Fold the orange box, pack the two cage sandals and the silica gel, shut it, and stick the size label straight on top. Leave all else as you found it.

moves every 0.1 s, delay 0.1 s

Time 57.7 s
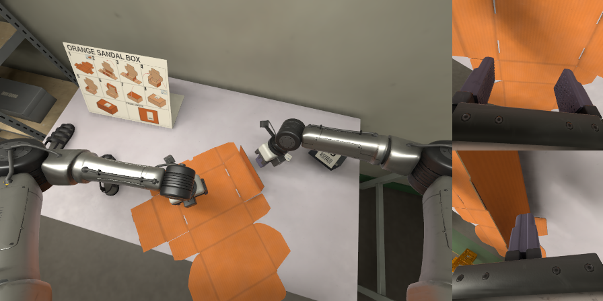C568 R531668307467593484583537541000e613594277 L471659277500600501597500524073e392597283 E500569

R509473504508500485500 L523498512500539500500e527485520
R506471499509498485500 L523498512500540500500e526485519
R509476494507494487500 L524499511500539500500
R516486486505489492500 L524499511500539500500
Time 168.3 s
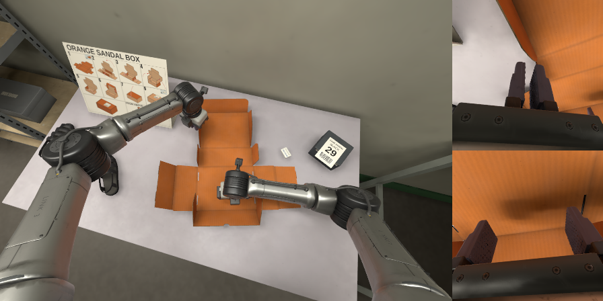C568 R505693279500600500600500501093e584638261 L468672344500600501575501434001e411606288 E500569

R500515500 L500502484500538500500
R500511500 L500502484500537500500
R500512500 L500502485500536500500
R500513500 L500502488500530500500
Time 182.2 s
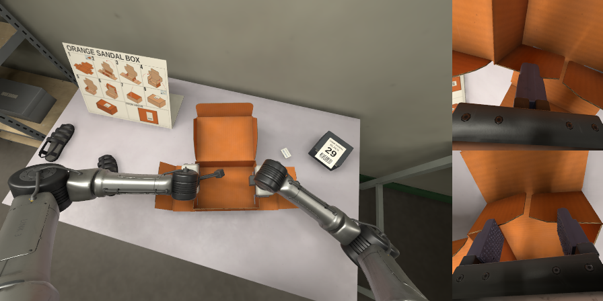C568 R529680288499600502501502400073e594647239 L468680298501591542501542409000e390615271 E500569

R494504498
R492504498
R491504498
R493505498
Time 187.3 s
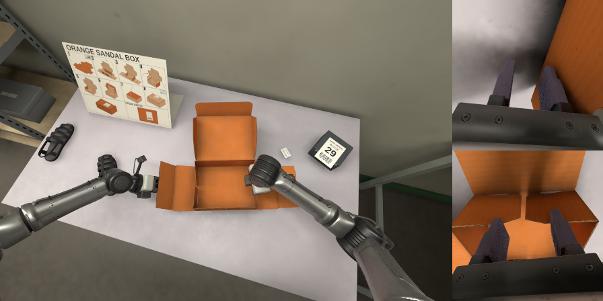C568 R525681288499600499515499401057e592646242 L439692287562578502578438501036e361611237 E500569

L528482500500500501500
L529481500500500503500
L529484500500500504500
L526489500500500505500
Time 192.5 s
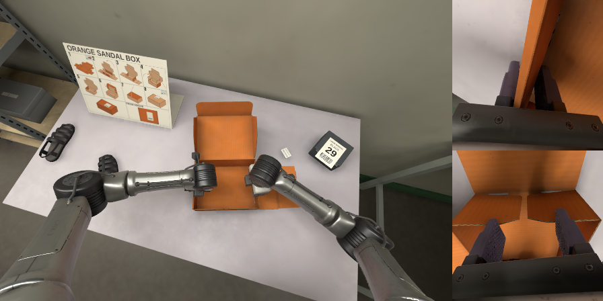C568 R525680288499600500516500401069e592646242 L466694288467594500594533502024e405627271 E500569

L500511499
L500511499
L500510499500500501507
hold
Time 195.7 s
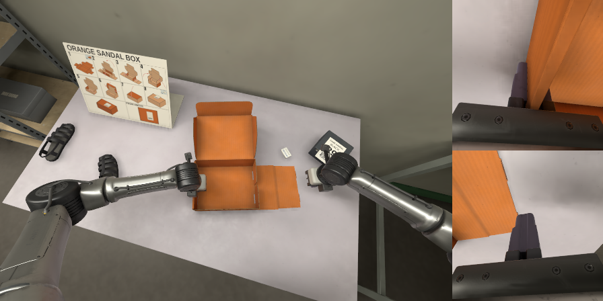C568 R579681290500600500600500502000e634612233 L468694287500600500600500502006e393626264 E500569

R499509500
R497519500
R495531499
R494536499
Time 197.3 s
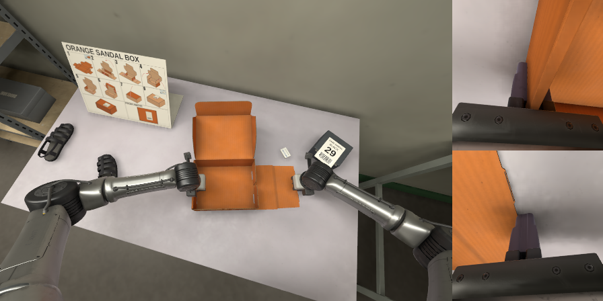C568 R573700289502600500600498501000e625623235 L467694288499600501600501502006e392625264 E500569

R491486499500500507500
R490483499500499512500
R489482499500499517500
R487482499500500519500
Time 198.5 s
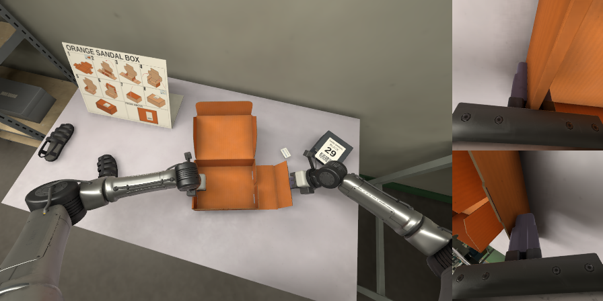C568 R556690289446584499584554502000e629620230 L468694288500600501600500502006e392625264 E500569

R491498500
R495486499500500501536
R492480499
R486480499500500500540
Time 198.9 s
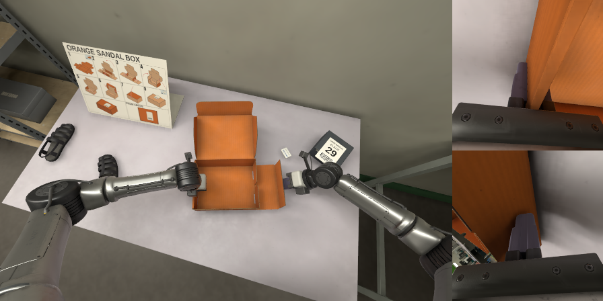C568 R552688289441581499581559501000e628623230 L468694288500600501600500502006e393625264 E500569

R478480499
R474481499500500499529
R470484499500500497500
R468488499500500495500
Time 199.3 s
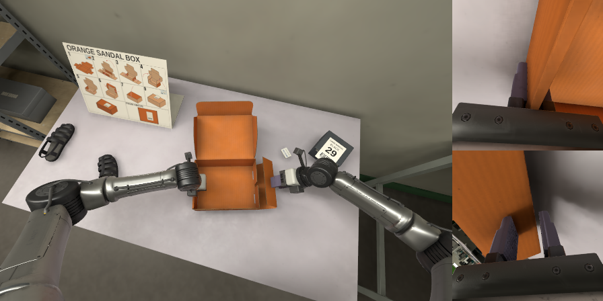C568 R541679289443582499582557501040e625624234 L468694288500600501600500502006e393625264 E500569

R467494499500500495500
R469499499500500495500e480513517
R475502499500500495500
R482505499500500494500
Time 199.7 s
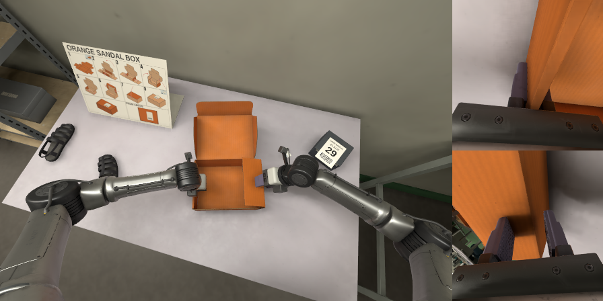C568 R528678289449586499586551501042e617630241 L468694288500600501600500502006e393626264 E500569

R490506499500500493500
R494507499500500492495
R496509499500500489500
R495510499500500486490
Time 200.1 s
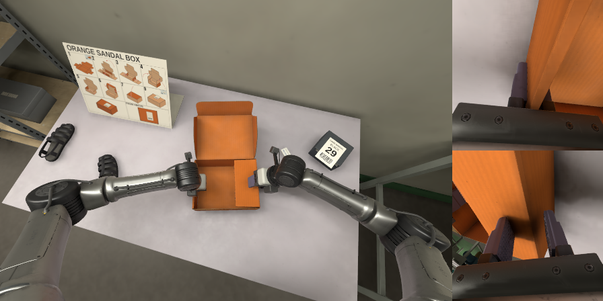C568 R525680288458591499591542501042e613632244 L468694288500600501600500502006e393625264 E500569

R496508499500500486500
R498506499500500488500
R500506499500500489500
R499508499500500489497
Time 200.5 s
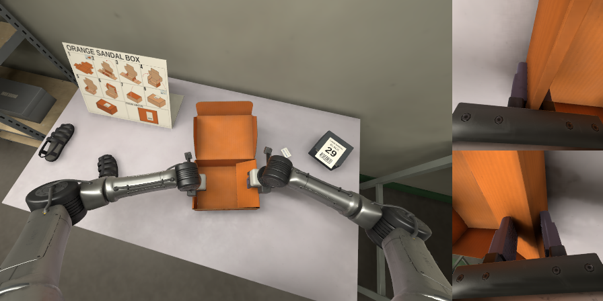C568 R524683288477597499597523501033e607634248 L468694288500600501600500502006e393625264 E500569

R500514499500499486500
R501519499500500483490
R506519499500500482500
R507516498500500482500
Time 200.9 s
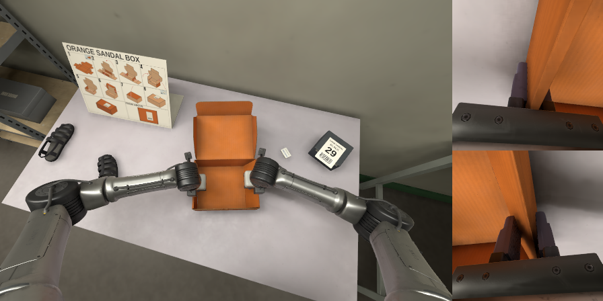C568 R525689289502600500600498502022e598637254 L468694288500600501600500502006e393625264 E500569

R510511499501500482500
R510508499500500483500
R508507499500500484503
R506506499500500486500
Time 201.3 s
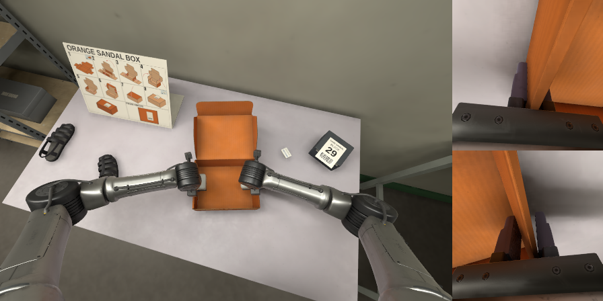C568 R528692289526596500596474502023e591638258 L468694288500600501600500502006e393626264 E500569

R503505499500500491500
R502504499
hold
hold
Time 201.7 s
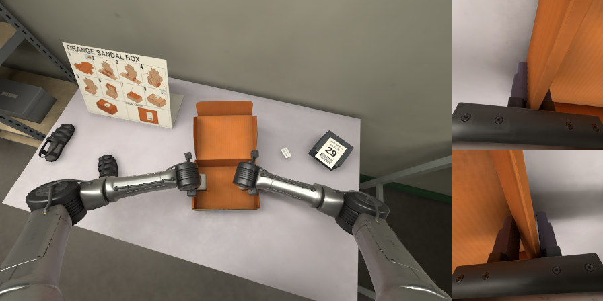C568 R529693289533594501594467501026e589638259 L468694288500600501600500502006e393625264 E500569

hold
hold
hold
R501501499500500500497 L501502497500500500524
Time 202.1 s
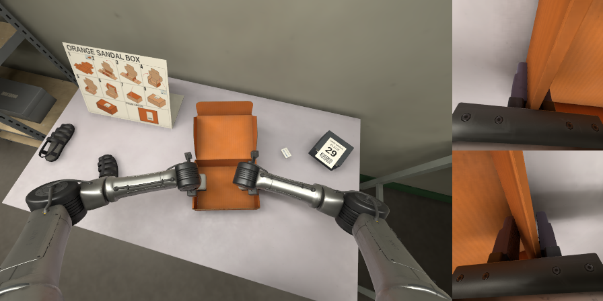C568 R529693289534594501594466501026e589638259 L468694288500600501600500502006e393625264 E500569

L501499497
L501499497
L500497498
R500502500 L500489500
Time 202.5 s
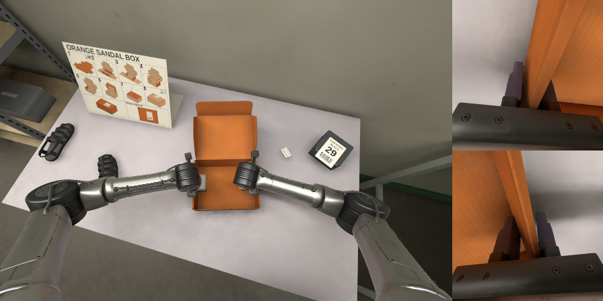C568 R529693289533594501594467501025e589638259 L468694287500600501600500502020e392626264 E500569

R500503500 L500478501
R500505500499500499497 L500466501e494485509
R500506500 L499457500500500501510
R500507499 L499457500
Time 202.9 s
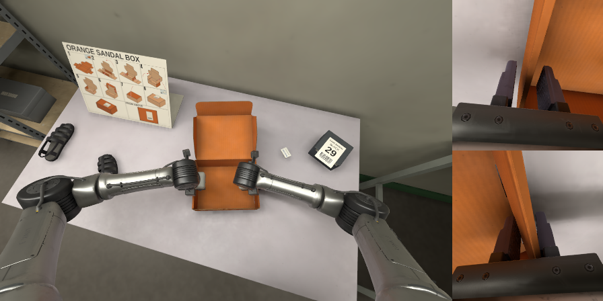C568 R529694289533594500594467502024e589638259 L468680287500600501600500502030e390620267 E500569

R500508499 L500463499
R500509499 L500473500
R500511499 L499482500
L499491500
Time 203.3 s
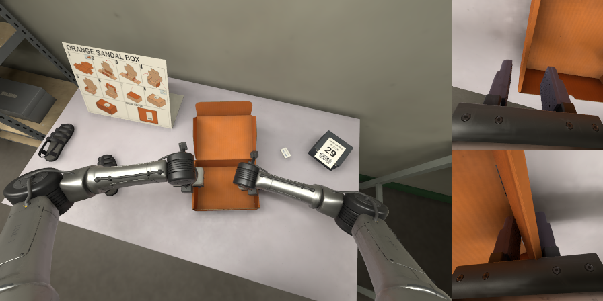C568 R529695289533594501594467502024e588638258 L468668287500600501600500502040e388616269 E500569

hold
hold
hold
hold
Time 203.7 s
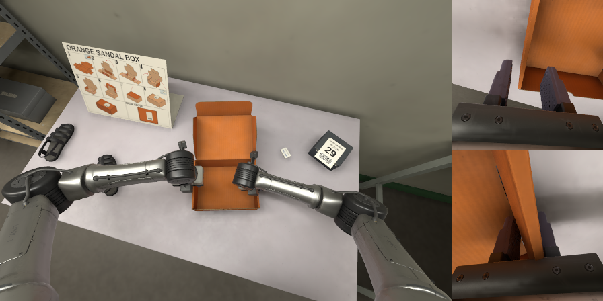C568 R529695289533594501594467502024e588639258 L468667287500600501600500502040e388616269 E500569

hold
hold
hold
L498500499
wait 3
R500505498500500500510 L488500500500499500540
R500501498500500501500 L476501501500497500540
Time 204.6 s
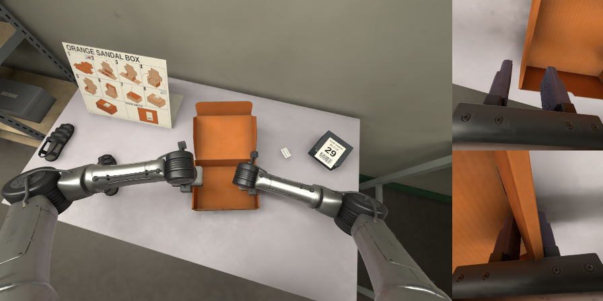C568 R529695289533594501594467502024e588639258 L468667287500600501600500502040e388616269 E500569

R500495498500500502500e506496502 L461502501500495500540
R500487499500500504500 L453503502500494500540
R499476501500500508500 L449503503500494500540e462478473
R497467501499500512500 L449503502500494500539e465477472
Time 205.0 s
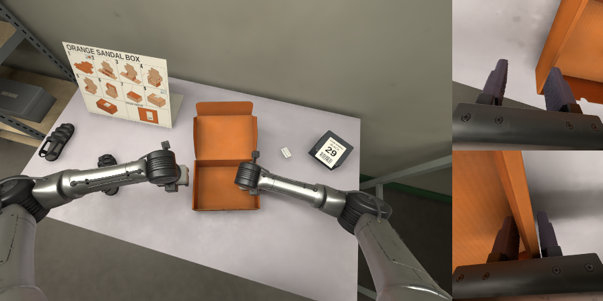C568 R529692288530595500595470502032e591637259 L453667288500600501600500508055e376611262 E500569

R497460501499500515500 L449503502500494500500e468478471
R498456500500500516506 L449504502500494500500e472478471
R499458499500500513500 L449504503500494500500
R501464498500499509500 L449503503500494500500
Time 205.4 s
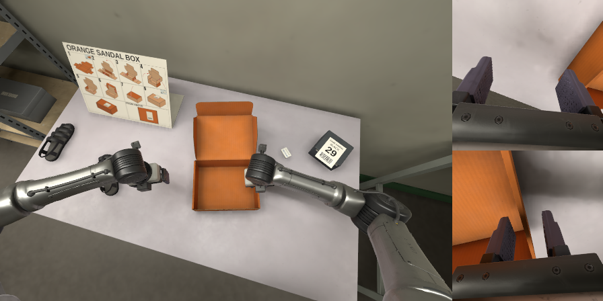C568 R528674288507600500600493502040e601632258 L429669289500600501598500518094e360599246 E500569

R513474492499496506500 L448503503500494500500
R527482483499493503500 L448503502500494500500
R542489475500489501500 L450504501500494500500
R549492471500487500500 L450504502500493500500
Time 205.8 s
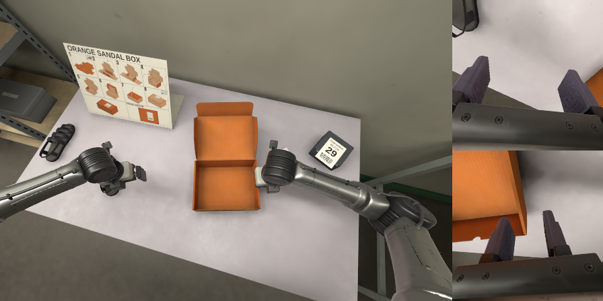C568 R535663283500600500600500509040e614626252 L406671290500600501596500527094e353591235 E500569

R552493469500487500500 L449504503500493500500
R550493470500487500500 L450503502500494500500
R541495475499489500500 L459502502500496500500
R530497483499492500500 L471502502500497501500
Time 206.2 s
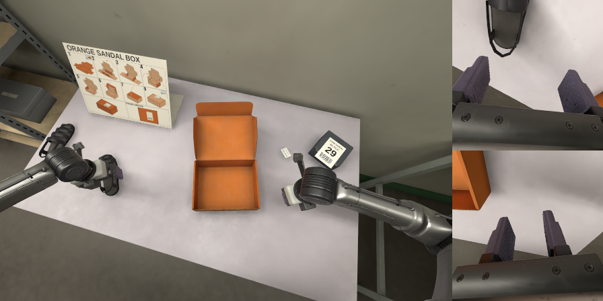C568 R554660272499600500596501526040e630614240 L387672291501600500594499535094e350586229 E500569

R516498492500496499500 L484501502500498501500
hold
R500501500500500500500
hold
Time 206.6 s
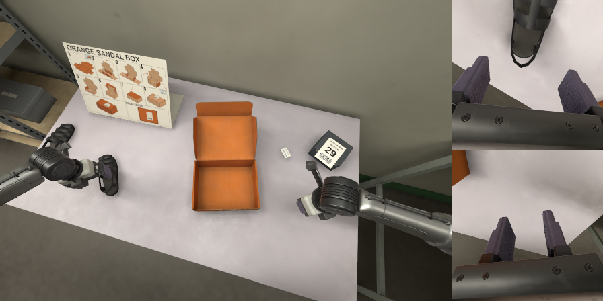C568 R563659267500600500594500534040e637607234 L379672291500600500593500537094e349584228 E500569

R500500500
hold
hold
hold
L501500500
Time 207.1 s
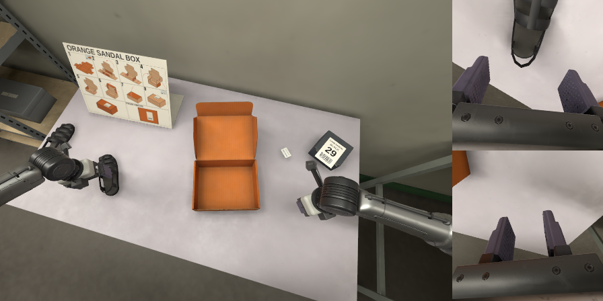C568 R562659267500600500594500534040e637607234 L379672291500600500593500537094e349584228 E500569

hold
hold
hold
L498510505500499500500
L496520511
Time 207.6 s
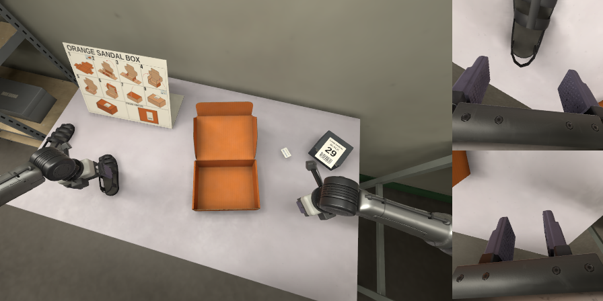C568 R562659267500600500594500534040e637607234 L379673292500600500593500538094e349586228 E500569

L495530516500498500500
L493536517e511521520
L494535513
L496529508501500500484
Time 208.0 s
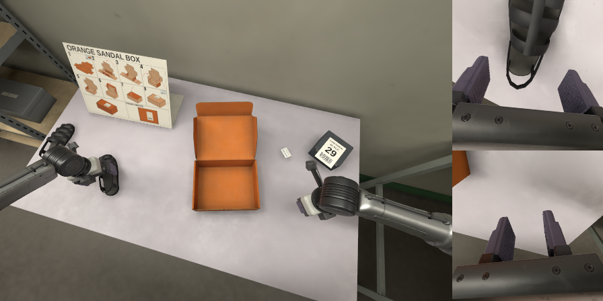C568 R562659267500600500594500534040e637607234 L377686298500600500592500540094e354594236 E500569

L498520502
L500512500
L500505501
hold
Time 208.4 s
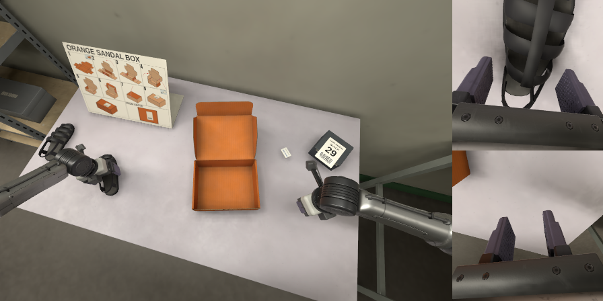C568 R562659267500600500594500534040e637607234 L376693299500600501592500540078e355597238 E500569

hold
L500500500500500500460
L500500500500500500460
L500500500500500500465
